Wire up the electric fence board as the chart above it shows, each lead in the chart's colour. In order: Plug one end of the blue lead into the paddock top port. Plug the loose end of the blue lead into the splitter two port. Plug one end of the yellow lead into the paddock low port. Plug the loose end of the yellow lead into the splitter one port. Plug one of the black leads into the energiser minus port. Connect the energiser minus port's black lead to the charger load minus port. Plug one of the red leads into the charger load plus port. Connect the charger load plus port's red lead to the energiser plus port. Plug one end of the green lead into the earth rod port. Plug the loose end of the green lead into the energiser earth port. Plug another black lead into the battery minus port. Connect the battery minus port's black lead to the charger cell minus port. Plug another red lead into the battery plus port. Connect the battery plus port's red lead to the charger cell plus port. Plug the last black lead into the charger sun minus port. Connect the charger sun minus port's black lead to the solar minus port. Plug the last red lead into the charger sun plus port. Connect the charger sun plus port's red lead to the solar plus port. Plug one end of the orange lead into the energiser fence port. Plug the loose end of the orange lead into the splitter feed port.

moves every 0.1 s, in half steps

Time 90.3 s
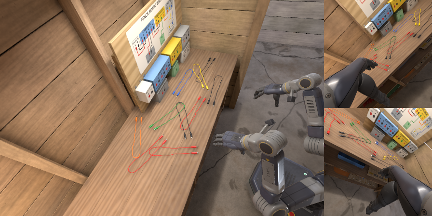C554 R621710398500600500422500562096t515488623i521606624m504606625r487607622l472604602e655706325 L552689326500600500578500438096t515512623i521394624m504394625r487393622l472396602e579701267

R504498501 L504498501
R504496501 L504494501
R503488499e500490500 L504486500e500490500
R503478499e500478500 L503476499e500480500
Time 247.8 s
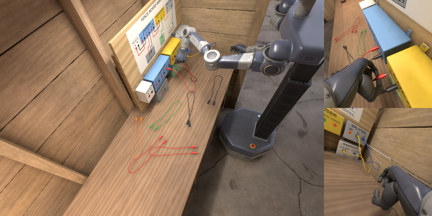C554 R613738544457585531463452580011t517529606i518565608m506543574r490540566l479539560e723705518 L499712512483591539540470587001t519466606i519443608m506455563r490457556l478458551e550664445

L492498503
L491498501
L494498500
L494498500
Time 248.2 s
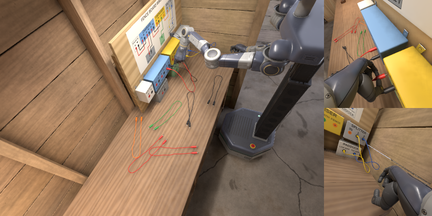C554 R613738544457585531463452580011t517529606i518565608m506543574r490540566l479539560e723705518 L497712513484591539540470587001t519466606i519443608m506455563r490457556l478458551e551663448

hold
Li501507496
Lt502493497i501508495
Lt502492496i501509494
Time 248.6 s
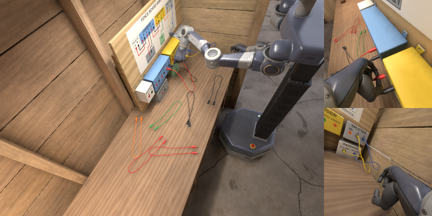C554 R613738543457585531463452580011t517529606i518565608m506543574r490540566l479539560e723705518 L497712513483591539540470587001t518465606i519443608m506455563r490457556l478458551e551663448

L497500501t502488494i502512492l500500501
L494498504t503479487i504520485m500500501r500500501
L491496507t505471480i507525478
L488496508i507526478
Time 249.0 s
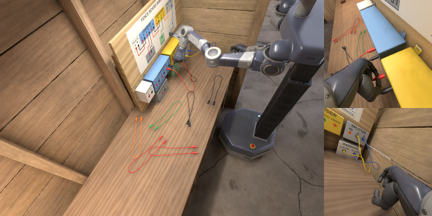C554 R613738543457585531463452580011t517529606i518565608m506543574r490540566l479539560e723705518 L496712514484591538540470587000t518465606i519443608m506455563r490457557l478458551e552662450

L487494512t505471479i507527477r500500499
L484494513m500500499
L481492514t506473480i508528476l501500499
L482494512t505474479i507529476
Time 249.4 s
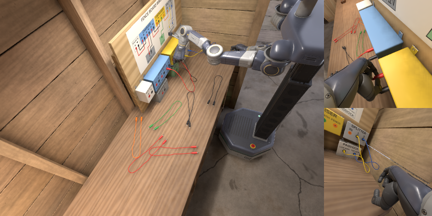C554 R613738543456584531463452580011t517529606i518565608m506543574r490540566l479539560e723705518 L495711515484591538539470587000t515461605i518441608m506455563r490457556l478458551e554662454

L485494511
hold
hold
L496496499
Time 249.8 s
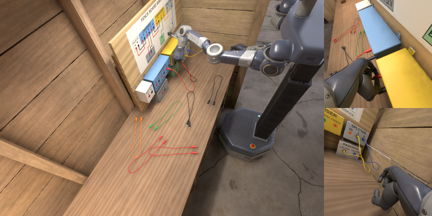C554 R613738543456585531463452580011t517529606i518565608m506543574r490540566l479539560e723705518 L494711516484591538539470587000t515460605i518440609m506455563r490457556l478458551e555661455

L504500491
L507500488
L508500486
Lt505477482i506528479
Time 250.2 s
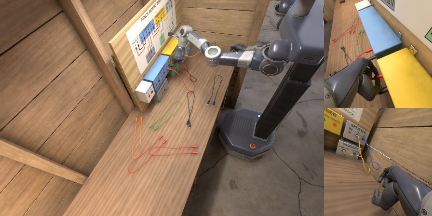C554 R612738544457585531463452580011t517529606i518565608m506543574r490540566l479539560e723705518 L494712515483591539540470587000t516461606i518441608m506455563r490457556l478458551e552662451

Lt506475478i507530476
hold
L506498490
hold
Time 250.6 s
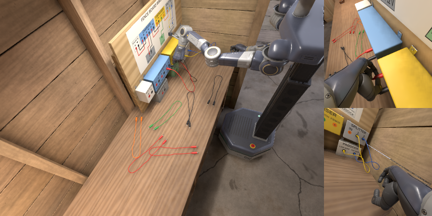C554 R612738544457585531463452580011t517529606i518565608m506543574r490540566l479539560e723705518 L495712515483591539541470586000t517461606i519441608m506455563r490457556l478458551e552663450

L502498494500500500500
hold
hold
hold
